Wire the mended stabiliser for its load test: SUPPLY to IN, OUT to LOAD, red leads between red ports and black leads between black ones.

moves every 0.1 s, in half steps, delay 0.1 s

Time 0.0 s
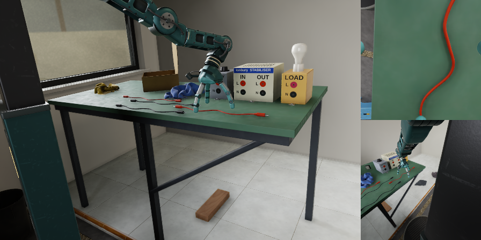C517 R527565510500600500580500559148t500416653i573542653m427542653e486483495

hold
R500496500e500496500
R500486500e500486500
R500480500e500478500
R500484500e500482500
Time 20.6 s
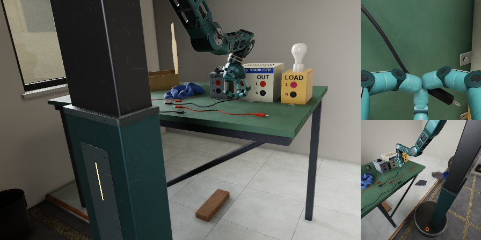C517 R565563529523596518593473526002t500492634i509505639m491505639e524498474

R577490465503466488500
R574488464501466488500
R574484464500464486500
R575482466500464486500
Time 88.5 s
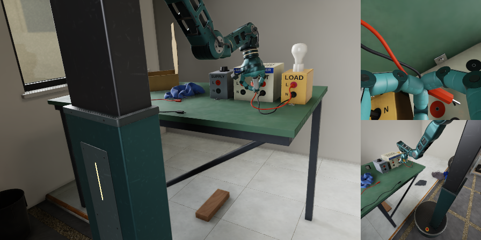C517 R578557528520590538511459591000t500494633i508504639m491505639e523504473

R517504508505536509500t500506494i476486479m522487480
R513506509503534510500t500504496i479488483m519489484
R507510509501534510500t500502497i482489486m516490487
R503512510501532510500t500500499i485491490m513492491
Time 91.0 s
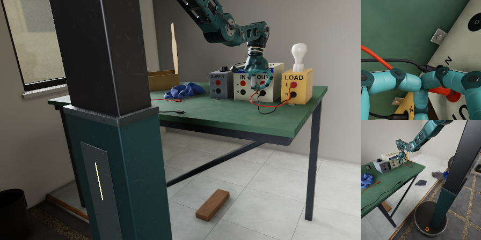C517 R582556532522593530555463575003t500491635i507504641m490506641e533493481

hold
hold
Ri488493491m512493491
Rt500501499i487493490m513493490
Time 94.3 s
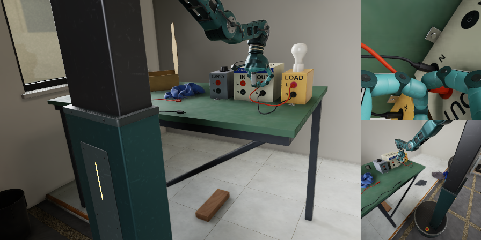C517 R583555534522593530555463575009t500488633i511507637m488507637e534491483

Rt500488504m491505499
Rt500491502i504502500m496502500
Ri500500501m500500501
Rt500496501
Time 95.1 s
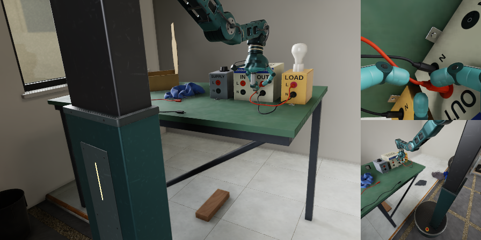C517 R583555533523592531554462575028t500476637i519511636m482511636e533492482

R500498498507500493500t500501500
R498496498507500491500t500502500
R498496498509500491500
R498494498509500491500t500502500
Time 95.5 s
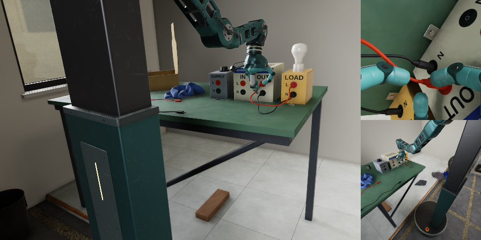C517 R583554533528589536552454572027t500477637i519511636m482511636e530498478

R500492496511500491500t500502500
R497486494513500489500
R493478493514500484500
R493474491515500486500
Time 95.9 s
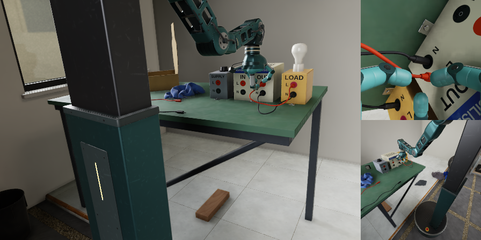C517 R582550532537581545546442567026t500479637i519511636m482511636e524504472

R495480492511500491500
R498490496505500493500
hold
hold
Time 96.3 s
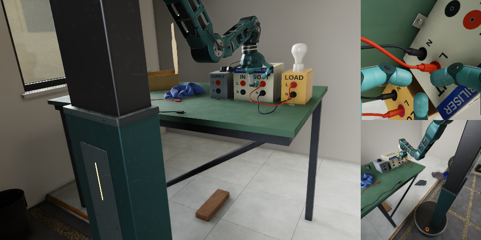C517 R582548531540578548544437564026t500479637i519511636m482511636e521508469

R500500500
hold
R496496504502504500500
R493490511506508501500
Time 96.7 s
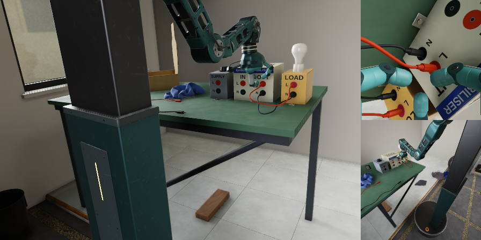C517 R581547532541577549545437563026t500479637i519511636m482511636e521508469

R484486520512516501500
R473484527516524502500
R461490527515530506500
R450498520513532511500
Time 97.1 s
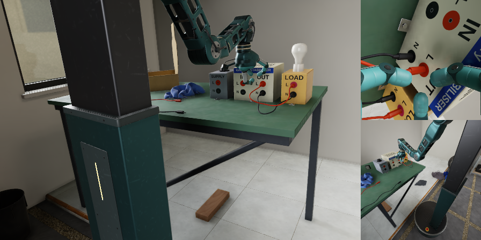C517 R576544537547574548556433548026t500479637i519511636m482511636e517509470

R443508510511532513500
R438518501508532517500
R435524495506532519500
R432528489504532520500
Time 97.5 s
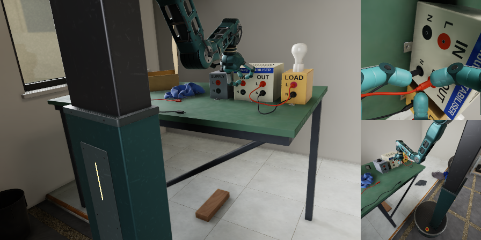C517 R561549537549577540575439526026t500479637i519511636m482511636e511512467

R432528485502530520500
R430526484500530522500
R428526482500530522500
R427524480498530522500
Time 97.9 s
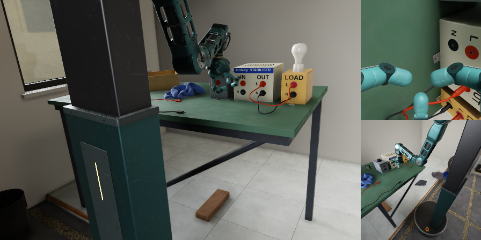C517 R545555533544585529587452506026t500479637i519511636m482511636e504516463

R427522478499530524500
R425518478499530524500
R425518476497530525500
R427516474497530525500
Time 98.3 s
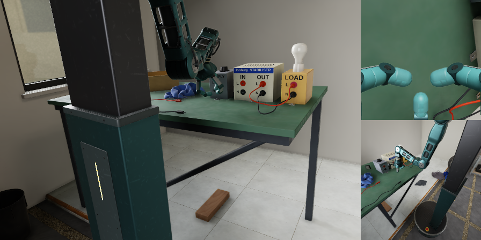C517 R528559527534592518594468486026t500479637i519511636m482511636e499518458

R427512476496528523500
R427510476494528523500
R429508476495528525500
R429508476495528525500
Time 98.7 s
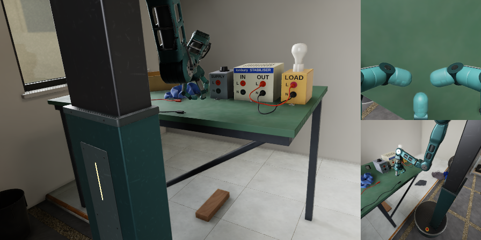C517 R514561523522597510593482469026t500479637i519511636m482511636e494520452

R429506476495528525500
R431504476495528525500
R437504477496526523500
R448502482496522519500
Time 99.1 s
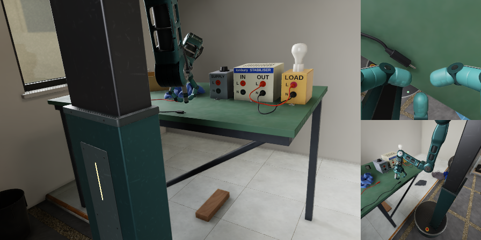C517 R497562517504600503586498448026t500479637i519511636m482511636e491521446

R458502487498516514500
R473502491499510510500
R485502494499506506500
hold
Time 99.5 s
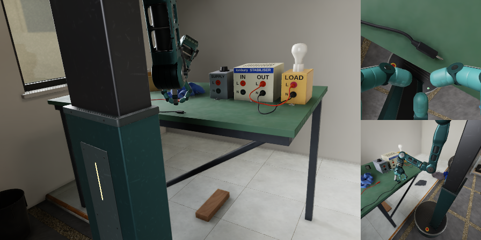C517 R491562515498600501582502442026t500479637i519511636m482511636e490522442

hold
hold
R498510516
R496522533
R495532545500502500500
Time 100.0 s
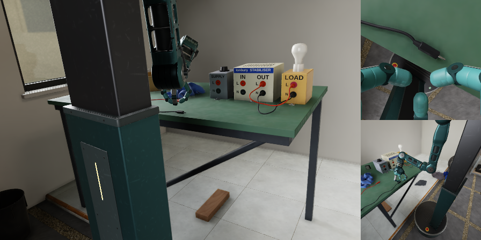C517 R491564517498600502582502442026t500479637i519511636m482511636e490521445

R493538547
R494540533
R497536512
R500528502
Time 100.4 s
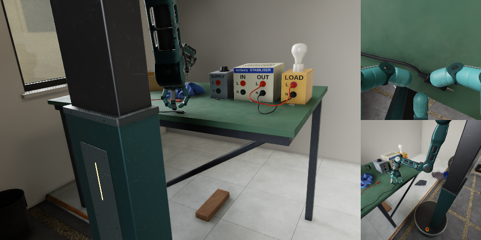C517 R490572525498600501581502442026t500479637i519511636m482511636e491521450

R500518498
Rt500500499
R502506498t500499500
hold
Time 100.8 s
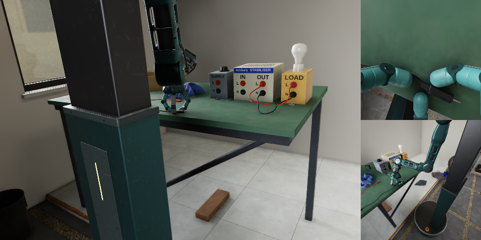C517 R490575525498600502581503442026t500479635i519511636m482511636e491521450

hold
Rt500499502
hold
Rt500501502i498499500m502499500
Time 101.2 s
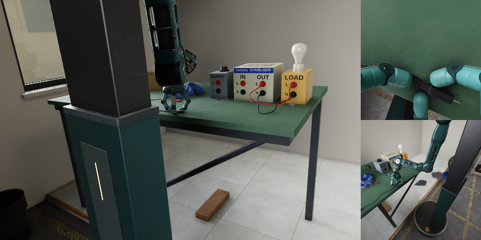C517 R490575525498600502581503442026t500479635i519511636m482511636e491521450

Rt500504501i496498500m504497500
hold
Rt500498501i496498500m504497500
Ri496498500m504497500
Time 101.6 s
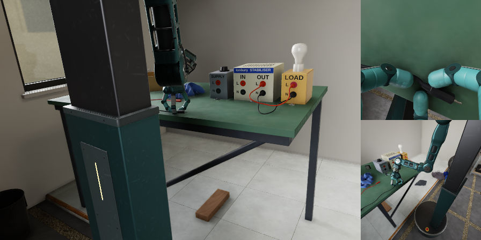C517 R489575525498600502581503442019t500482635i515509636m485509637e491521450

Ri496498500m504497500
Ri500500501m504497500
Ri501501500m505497500
hold
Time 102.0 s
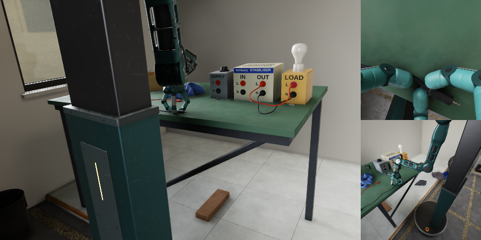C517 R490575525498600502581503442015t500480635i513508637m489506637e491521450

Rm505497500
Rt500502501i496498498m503498497
Rt500507497i489494492m510494491
Rt500513493i482489486m517490484
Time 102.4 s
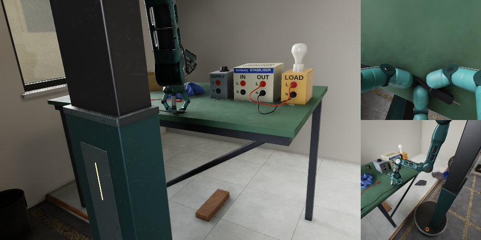C517 R490575525498600502581503442014t500481635i514508636m491505637e491521450

Rt500516490i479488481m520488479
Rt500512493m519489481
Rt500507497i479488483m520489482
Rt500507496i479488483
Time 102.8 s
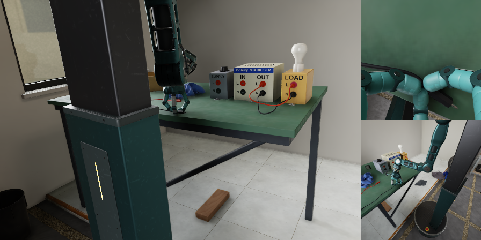C517 R490576525498600502581502442002t500492631i511506634m494504634e491521450

Rt500508496i478487483m521488482
Rt500508495i478487482m521488481
Rt500509494i477487481m522487480
Rt500509493
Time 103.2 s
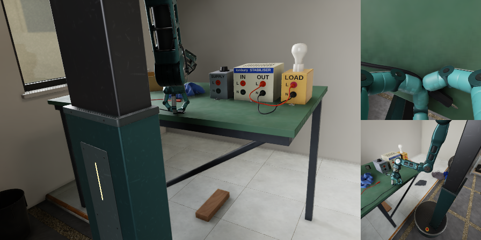C517 R490575525498600502581502442001t500492632i510506636m494504636e491521450

R500500500i477487480m523487479
R500492500t500510493
R500482500t500510492i476486479
R500470500m524486478
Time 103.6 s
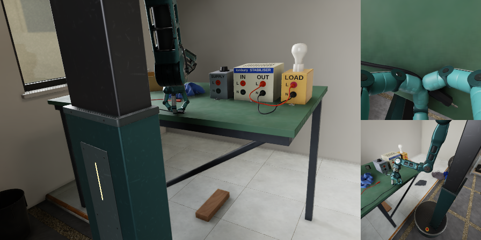C517 R490574525498600501581502442001t500493633i510506636m494504636e491521450

R500464500t500510491m524486477
R500470500i476486478
R500480500t500511490
Rm525486476
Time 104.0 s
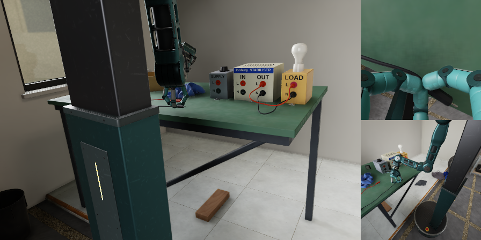C517 R490568525498600502581503442001t500493634i510506637m494504637e491520450

Ri475486477
hold
Rt500511490
R502498502
R509496505500494498500
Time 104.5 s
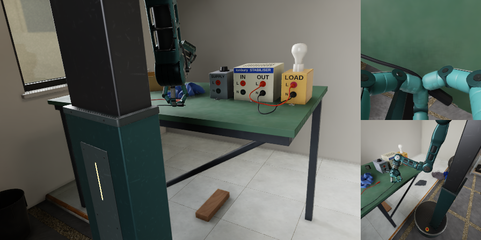C517 R490567525498600501581502442000t500493634i510506637m494504637e491520451

R517492510502488496500
R528490519501478492500
R537488526503472490500
R544488529503468488500
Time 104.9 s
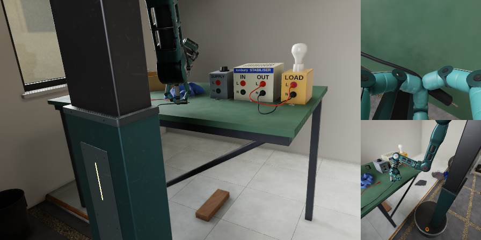C517 R496565529503600503589499455000t500493634i510506637m494504637e493519457

R545490527502466486500
R545492527502466486500
R545496527503468488500
R545496527501468488500
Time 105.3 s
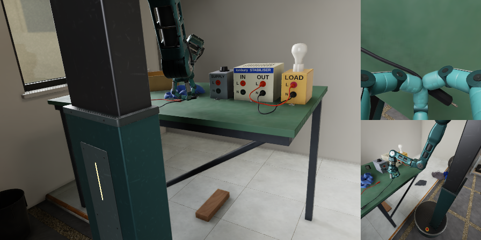C517 R507563536513599508598489481000t500493634i510506637m494504637e497516465

R547496527500466486500
R547498527502466486500
R547498527503468488500
R547498525503468488500
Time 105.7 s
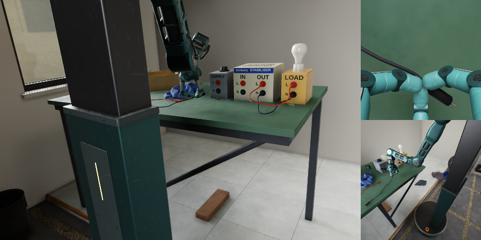C517 R518562542520597513598479506000t500493634i510506637m494504637e501512473

R547498523503466488500
R547500521503466488500
R549500521502466486500
R548502519500466486500
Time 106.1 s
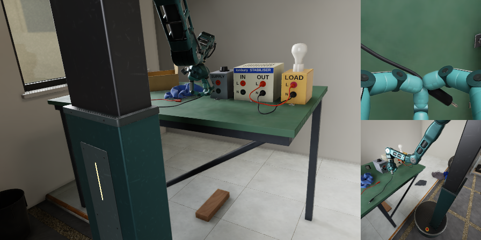C517 R529563547525595521590469531000t500493634i510506637m494504637e505508479

R550502517501466488500
R551504510503468488500
R551508506501468488500
R555514502501466488500
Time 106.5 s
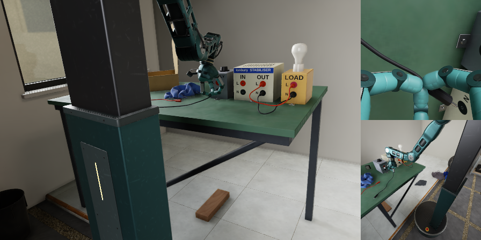C517 R539564549527592527579463549000t500493634i510506637m494504637e509505482

R556520496501466490500
R559526491499466490500
R561528489499468490500
R559526489501472490500
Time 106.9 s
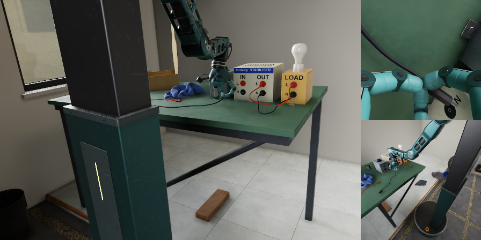C517 R552569548526591534561458567000t500493634i510506637m494504637e515502483

R553522488501478492500
R539516490499484494500
R525508493500490496500
R511504495
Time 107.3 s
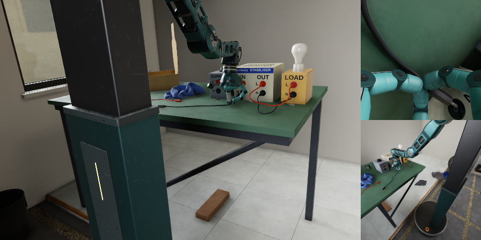C517 R561573546525589537549455574000t500493634i510506637m494504637e519500483

hold
hold
hold
R504500504
R511500507502500502500
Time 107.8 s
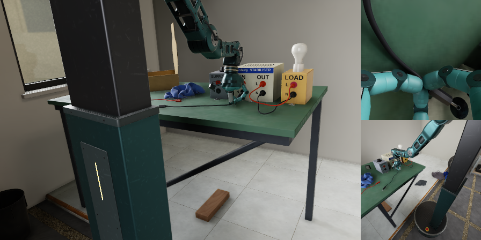C517 R561573546525589537549455574000t500493634i510506637m494504637e520499484

R513500509
R511500507
hold
R502494502
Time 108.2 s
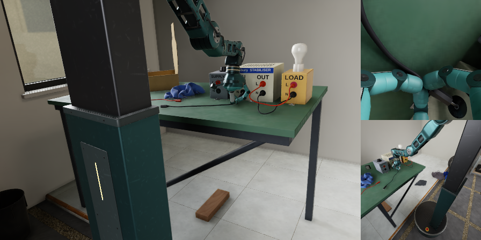C517 R563573547525589538550454574000t500493634i510506637m494504637e522497485

R498486500500502500500
R498482498500504500500
R500478498
R502476496500502498500
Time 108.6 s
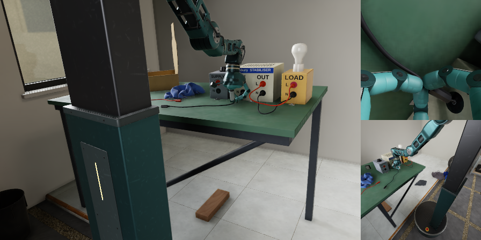C517 R563570547525589537551455573001t500493634i510506638m494504637e521498484

R504476498500504498500t500512489
R504478502i474485475
R504484504502502500500m526485475
R504490504
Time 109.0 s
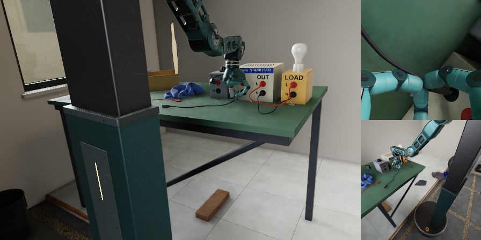C517 R563567546526590536552456573001t500493634i510506639m494504638e521499484

hold
hold
Rm526485474
R504494502
hold
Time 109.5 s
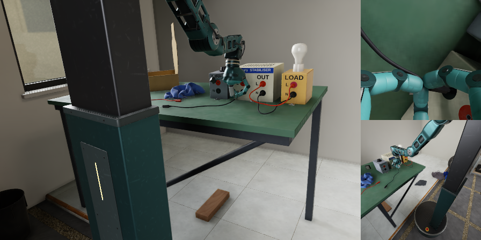C517 R563566546525590536553456573001t500493635i510506639m494504638e521499484

hold
hold
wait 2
R502496502
R507496507
